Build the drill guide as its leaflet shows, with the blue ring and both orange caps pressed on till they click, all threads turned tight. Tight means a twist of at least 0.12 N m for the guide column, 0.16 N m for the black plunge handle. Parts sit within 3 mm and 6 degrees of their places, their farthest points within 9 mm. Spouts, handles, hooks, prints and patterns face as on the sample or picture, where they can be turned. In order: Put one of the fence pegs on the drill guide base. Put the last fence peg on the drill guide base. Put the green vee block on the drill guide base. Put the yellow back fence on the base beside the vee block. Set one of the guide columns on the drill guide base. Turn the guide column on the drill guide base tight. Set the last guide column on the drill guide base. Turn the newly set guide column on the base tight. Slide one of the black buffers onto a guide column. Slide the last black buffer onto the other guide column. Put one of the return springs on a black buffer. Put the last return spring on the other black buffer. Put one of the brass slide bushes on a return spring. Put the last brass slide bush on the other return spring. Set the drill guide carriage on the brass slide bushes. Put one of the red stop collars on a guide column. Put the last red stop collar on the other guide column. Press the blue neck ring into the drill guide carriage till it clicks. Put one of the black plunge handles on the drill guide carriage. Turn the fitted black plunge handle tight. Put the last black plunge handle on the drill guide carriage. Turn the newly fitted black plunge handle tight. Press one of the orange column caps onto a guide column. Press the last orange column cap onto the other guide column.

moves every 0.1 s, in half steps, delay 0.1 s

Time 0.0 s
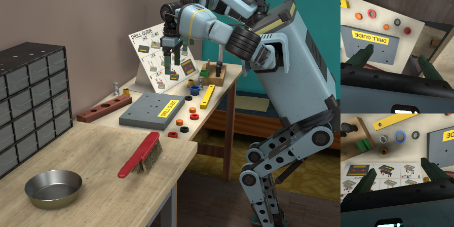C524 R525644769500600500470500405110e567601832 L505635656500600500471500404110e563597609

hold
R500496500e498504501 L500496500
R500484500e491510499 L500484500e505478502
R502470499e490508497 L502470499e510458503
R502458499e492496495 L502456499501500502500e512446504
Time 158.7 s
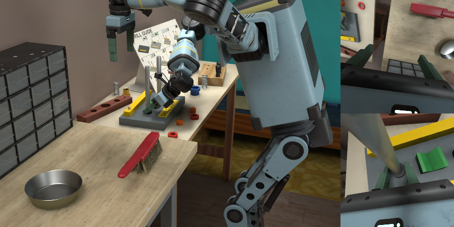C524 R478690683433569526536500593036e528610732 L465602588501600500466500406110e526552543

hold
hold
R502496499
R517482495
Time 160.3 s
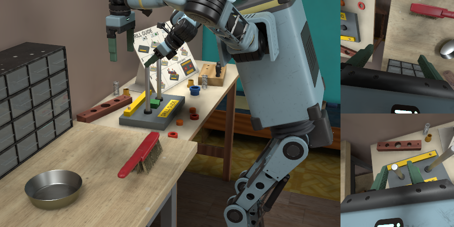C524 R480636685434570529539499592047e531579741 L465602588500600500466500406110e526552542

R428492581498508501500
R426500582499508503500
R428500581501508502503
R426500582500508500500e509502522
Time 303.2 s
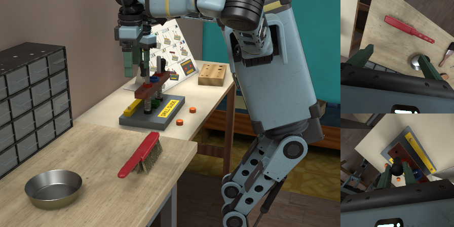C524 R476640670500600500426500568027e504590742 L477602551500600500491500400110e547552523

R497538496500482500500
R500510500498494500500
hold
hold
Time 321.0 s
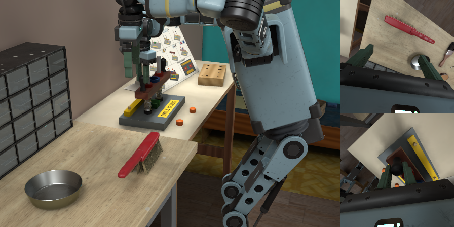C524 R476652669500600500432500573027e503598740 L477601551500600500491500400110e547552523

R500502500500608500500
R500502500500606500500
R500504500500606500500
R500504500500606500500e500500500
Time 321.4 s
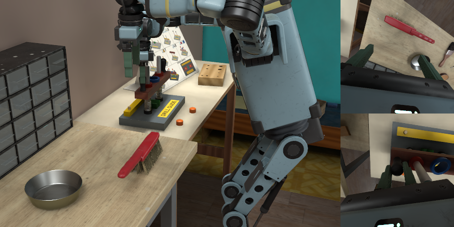C524 R476652669500600500504500600027e503599740 L477602551500600500491500400110e547552523

R500504500500608500500
R500504500500608500500
R500504500500606500500
R500506502500606500500e500500500
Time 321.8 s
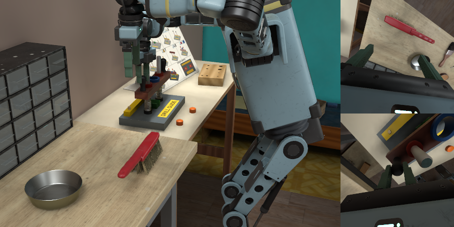C524 R476652669500600500580500560027e503600740 L477602551500600500491500400110e547552523

R500506502500606500500
R500506502500606500500
R500506500500606500500
R500506500500608500500e500504498
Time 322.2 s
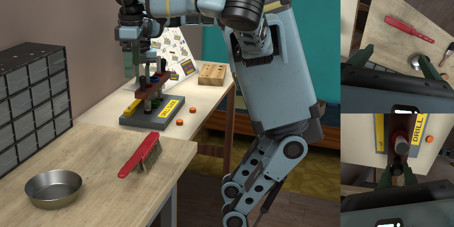C524 R476652669500600500600500495027e504600741 L477602551500600500491500400110e547552523

R500506502500608498500
R500506502500606498500
R500506502500606500500e500504500
R502506500500606500500
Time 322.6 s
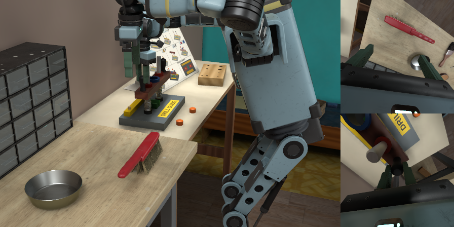C524 R476652669500600500566500425027e504601740 L477602551500600500491500400110e547552523

R502506500500606498500
R500506500500606498500
R500506500500606498500e500502500
R502506500500608500500
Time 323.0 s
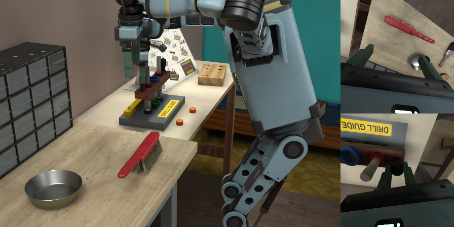C524 R476652669500600500484500401027e503601740 L477602551500600500491500400110e547552523

R502506500500606500500
R500506500500606500500
R500506500500608500500e500506502
R500506500500606500500
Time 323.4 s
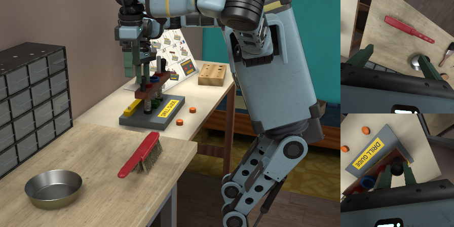C524 R476652669500600501425500434027e504602740 L477601551500600500491500400110e547552523

R500506500500602500500
R500506500500582500500
R500504500500554500510
R500504500500528500500
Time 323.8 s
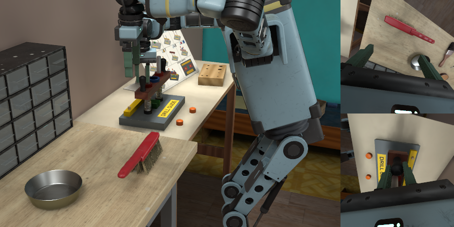C524 R476652669500600501400500504027e503604740 L477601551500600500491500400110e547552523

R500504500
hold
hold
hold
R500500500500468500500e500492502
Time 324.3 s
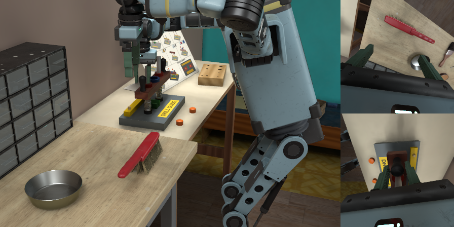C524 R476653669500600501401500512037e504604740 L477601551500600500491500400110e547552523

R500500500500436500500
R500500500498414500500
R500500500498400500500
R500498500500394500500e500490500
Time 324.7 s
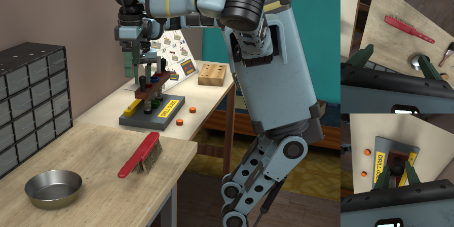C524 R476653669500600500407500464037e504603740 L477601551500600500491500400110e547552523

R500498500500394500500
R500498500500394500500
R500502500500394500500
R500500500500392500500e498492498
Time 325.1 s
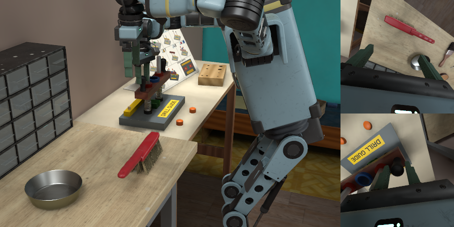C524 R476653669500600500452500413037e504602740 L477602551500600500491500400110e547552523

R500500500500394500500
R500498500500394500500
R500498500500394500500
R500500500500392500500e500492500
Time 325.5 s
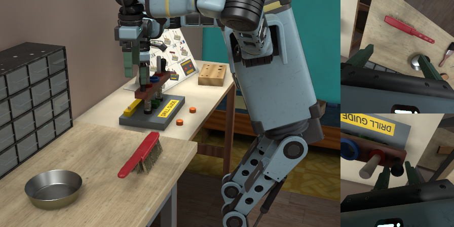C524 R476652669500600500528500404037e503601741 L477601551500600500491500400110e547552523

R500500500500394500500
R500498500500394500500
R500500500500394500500
R500500500500394500500e500492500
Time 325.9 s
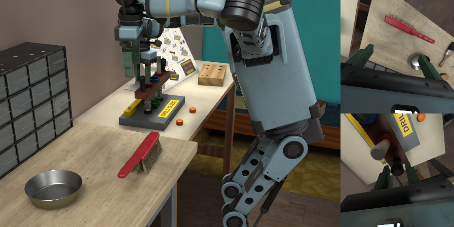C524 R476652669501600500588499453037e503601740 L477601551500600500491500400110e547552523

R500500500500392502500
R500500500500394502500
R500502500500394500500
R500500500500394500500e500494500
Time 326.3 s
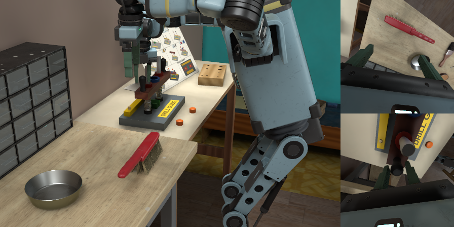C524 R476652669500600500595500530037e504600741 L477601551500600500491500400110e547552523

R500500500500394500500
R500500500500394500500
R500500500500392500500
R500500500500394500500e500494500
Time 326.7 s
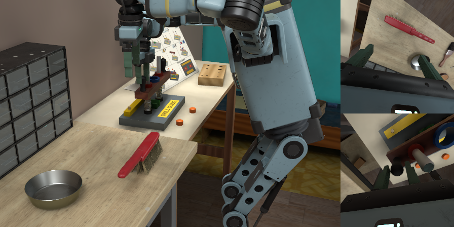C524 R476652669500600500537500593037e504600740 L477602551500600500491500400110e547552523

R500500500500394500500
R500500500500394500500
R500500500500392500500
R500500500500394500500e500496500
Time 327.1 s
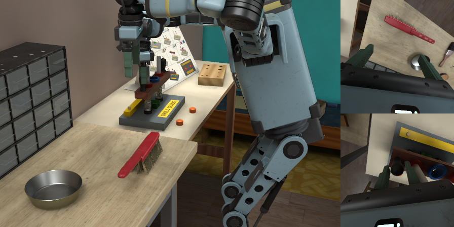C524 R476652669500600500469500595037e504599740 L477601551500600500491500400110e547552523

R500500500500398500500
R500500500500420500500
R500500500500446500500
R500500500500472500500
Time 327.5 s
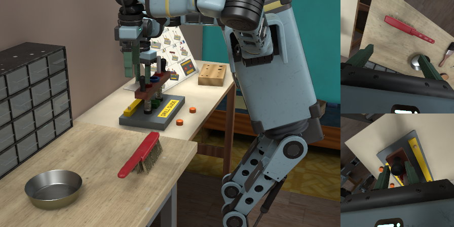C524 R476652669500600500412500548037e504599740 L477602551500600500491500400110e547552523

hold
R500500500
R500500500500502500463
hold
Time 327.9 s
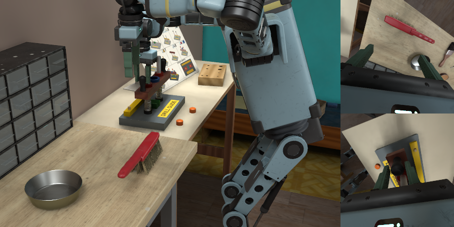C524 R476652669500600500409500541037e504599740 L477602551500600500491500400110e547552523

hold
hold
hold
hold
R500500500500530500500
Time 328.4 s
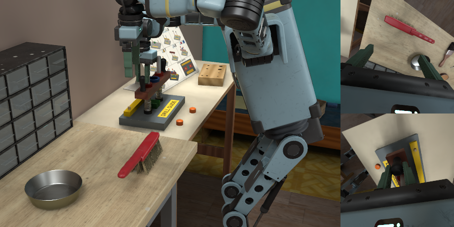C524 R476652669500600500409500541027e504599740 L477601551500600500491500400110e547552523

R500500500500562500500e500496502
R500500500500586500500
R500502500500600500500
R500502500500606500500
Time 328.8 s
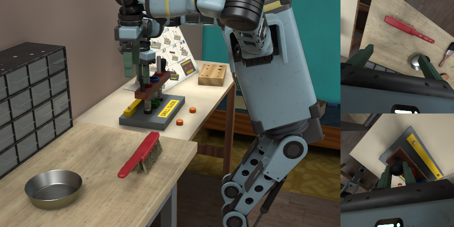C524 R476652669501600500439500579027e503599740 L477602551500600500491500400110e547552523

R500502500500606500500e500498500
R500502500500606500500
R500502500500606500500
R500504500500608500500
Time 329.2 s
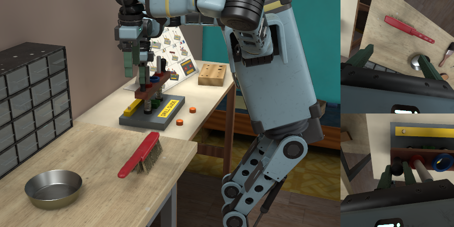C524 R476652669500600500513500599027e504599740 L477601551500600500491500400110e547552523

R500504500500608500500e500502500
R500504502500606500500
R500504502500606500500
R500506502500608500500
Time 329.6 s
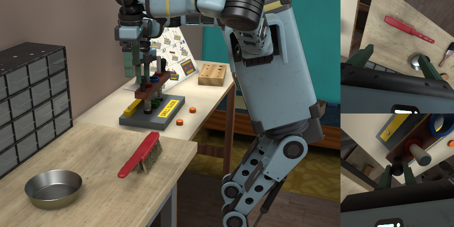C524 R476652669500600500585500552027e504600741 L477602551500600500491500400110e547552523

R500506502500608500500e500502500
R500506502500606500500
R500506502500606500500
R500506502500608498500e500504500
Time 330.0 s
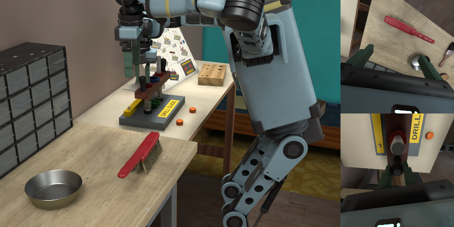C524 R476652669500600500599500485027e504600741 L477602551500600500491500400110e547552523

R500506502500606498500
R500506502500606500500
R502506502500608500500
R502506502500608498500e500504500
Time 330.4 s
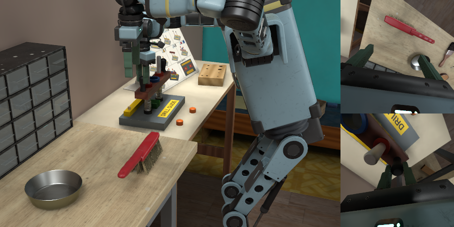C524 R476652669500600500560500420028e504601740 L477602551500600500491500400110e547552523

R500506500500612498500
R500504500500614500500
R502504500500612500500
R502504500500612500500e500504500
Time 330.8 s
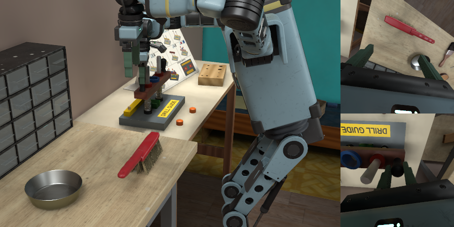C524 R476653669500600500487500401028e504602740 L477602551500600500491500400110e547552523

R500504500500614500500
R498504502500614500500
R499504504500614498500e500504500
R499504506502614498500
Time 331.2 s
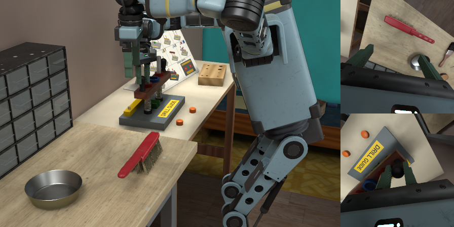C524 R476653668500600499415500448028e504603740 L477602551500600500491500400110e547552523

R499502508502610500500
R501502506502586500500
R503502504500560500500
R503502504500534500500
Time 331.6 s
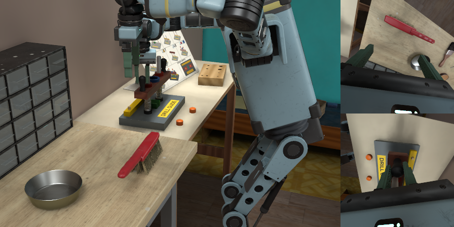C524 R475653669500600500400500505028e504604740 L476602551500600500491500400110e547552523

hold
hold
R504502499500500500500
R504500497500496500500
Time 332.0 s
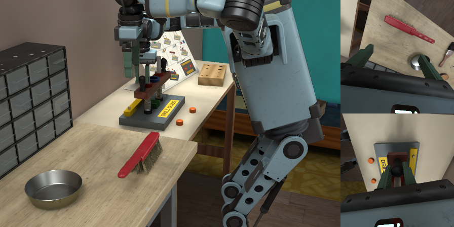C524 R476653669500600500400500509027e504605740 L477602551500600500491500400110e547552523

hold
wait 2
R500500498500498500500
R500500498500496500500
hold
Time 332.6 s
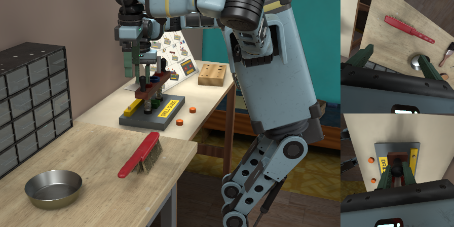C524 R476653669500600500400500508027e504605740 L477601551500600500491500400110e547552523

hold
R500500498500500500513
hold
hold
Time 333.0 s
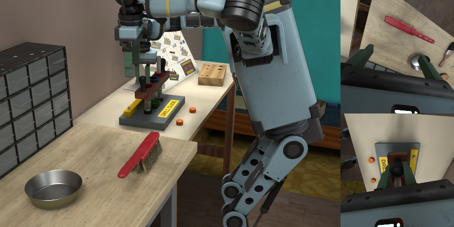C524 R476653668500600500400500507040e503605739 L477601551500600500491500400110e547552523

hold
R500496502
R500474502
R504448501498496500500
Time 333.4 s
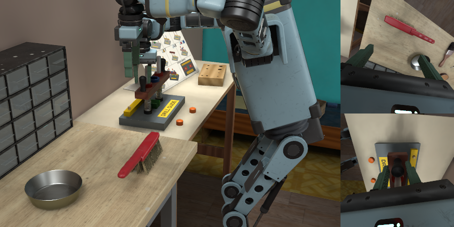C524 R476651668500600500400500507040e503604740 L477602551500600500491500400110e547552523

R518432512496484501500e505462519
R538432527496472501500
R559448542494464501500
R575468554494458499500
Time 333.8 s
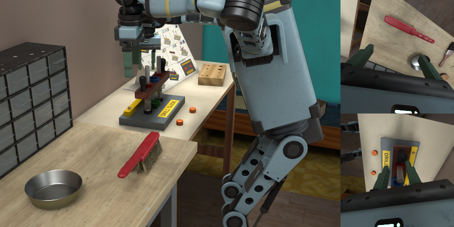C524 R482638672500600497400499493040e505598744 L477601551500600500491500400110e547552523

R582482561493456497500
R584492562493456497504
R586502560493456495500
R586510560493456495505
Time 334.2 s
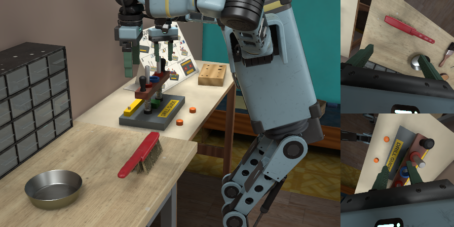C524 R499635685502600492408499461044e512598760 L477602551500600500491500400110e547552523

R583526558495456495500
R577544555495456495503
R566564547495456493500
R556580540495456493500e557538546
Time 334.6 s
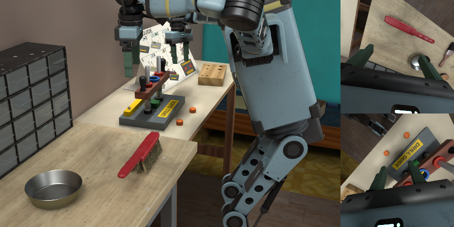C524 R516641697508599489425499434051e524604774 L477601551500600500491500400110e547552523

R545590530495458495500
R534594523497458494500
R525598517497456492500
R518602513497456492500
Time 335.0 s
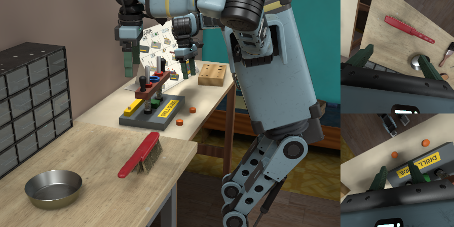C524 R525661703517598490450500413051e535613782 L477601551500600500491500400110e547552523

R512604510497458494500
R507600507499458494500
R505588503499462496500
R502570500499470496500e494524485
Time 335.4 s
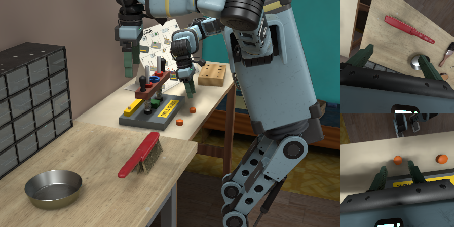C524 R528683705524597495480500402051e539624781 L477601551500600500491500400110e547552523

R502538500500484498500
R500512500
hold
hold
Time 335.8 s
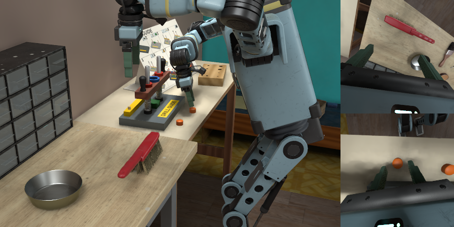C524 R528690705526597497490500400051e538627779 L477602551500600500491500400110e547552523

hold
hold
R502518500
R506538499
R508544499
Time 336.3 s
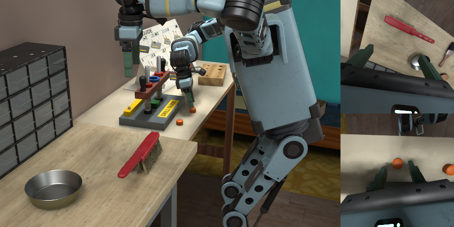C524 R529694705526597497490500400051e539629778 L477602551500600500491500400110e547552523

R506536499
R504520499
hold
hold
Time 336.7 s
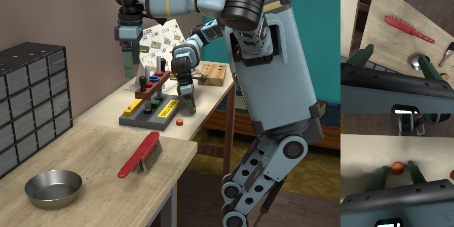C524 R530699705526597497490500400051e540631778 L477601551500600500491500400110e547552523

R500500500500500500460
R500500500500500500460
R500500500500500500460
R500500500500500500470
hold
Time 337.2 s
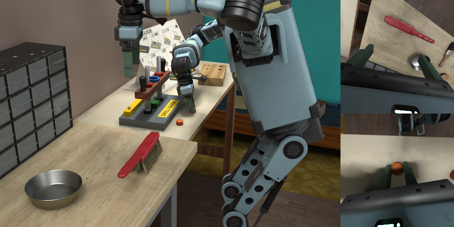C524 R530699705526597497490500400029e540631778 L477601551500600500491500400110e547552523

hold
R500474500500504500500
R500444498500510500500
R500418498500516500500
R500402500500522498500e494456517
